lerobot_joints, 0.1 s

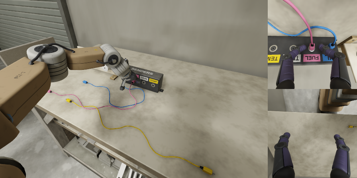R joints 155 44 -139 109 -81 40 49, 338 -382 218, 0 0 -100, 0 100 0, 126, tips 0 -74 146, 0 74 147. L joints 91 35 -100 67 -47 -21 33, 654 346 54, 66 8 -75, -11 99 0, 35, tips 0 26 146, 0 -26 146. Torso joints 546. Base. Head 28 38. Camera 95 41 493, 69 37 -62, 47 -88 0
{"right_j1.pos": 155.2, "right_j2.pos": 44.3, "right_j3.pos": -138.9, "right_j4.pos": 108.8, "right_j5.pos": -80.7, "right_j6.pos": 39.6, "right_j7.pos": 48.6, "right_grip.pos": 100, "right_thumb_x.pos": 0.0, "right_thumb_y.pos": -74.4, "right_thumb_z.pos": 146.1, "right_index_x.pos": 0.0, "right_index_y.pos": 73.7, "right_index_z.pos": 146.7, "left_j1.pos": 91.0, "left_j2.pos": 35.0, "left_j3.pos": -100.3, "left_j4.pos": 66.8, "left_j5.pos": -46.9, "left_j6.pos": -21.1, "left_j7.pos": 33.2, "left_grip.pos": 28, "left_thumb_x.pos": 0.0, "left_thumb_y.pos": 25.9, "left_thumb_z.pos": 146.0, "left_index_x.pos": 0.0, "left_index_y.pos": -25.7, "left_index_z.pos": 146.4, "t1.pos": 546.1, "forward.pos": 0.0, "left.pos": 0.0, "turn_left.pos": 0.0, "pan.pos": 28.2, "tilt.pos": 38.1}

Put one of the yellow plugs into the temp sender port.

{"right_j1.pos": 155.2, "right_j2.pos": 44.3, "right_j3.pos": -138.8, "right_j4.pos": 108.8, "right_j5.pos": -80.7, "right_j6.pos": 39.6, "right_j7.pos": 48.6, "right_grip.pos": 100, "right_thumb_x.pos": 0.0, "right_thumb_y.pos": -74.4, "right_thumb_z.pos": 146.1, "right_index_x.pos": 0.0, "right_index_y.pos": 73.6, "right_index_z.pos": 146.8, "left_j1.pos": 91.5, "left_j2.pos": 35.9, "left_j3.pos": -100.0, "left_j4.pos": 68.6, "left_j5.pos": -47.6, "left_j6.pos": -21.3, "left_j7.pos": 33.4, "left_grip.pos": 28, "left_thumb_x.pos": 0.0, "left_thumb_y.pos": 25.9, "left_thumb_z.pos": 146.1, "left_index_x.pos": 0.0, "left_index_y.pos": -25.8, "left_index_z.pos": 146.3, "t1.pos": 546.1, "forward.pos": 0.0, "left.pos": 0.0, "turn_left.pos": 0.0, "pan.pos": 28.2, "tilt.pos": 38.1}
